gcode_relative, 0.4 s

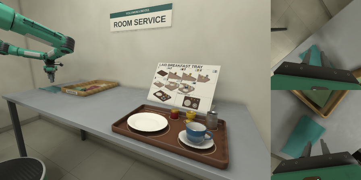R 507 50 95, -4 -2 -100, -66 -75 4, 33. L 610 248 93, -5 2 -100, 66 -75 -4, 33. Base. Camera -174 -1210 335, 83 49 -25, 51 -86 0

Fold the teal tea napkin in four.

T1 G91 G1 X-16.4 Y6.0 Z1.5 A1.2 B-1.7 C8.2 S32.7
T2 G91 G1 X0.6 Y0.0 Z2.9 A-1.0 B-2.1 C-8.3 S32.9
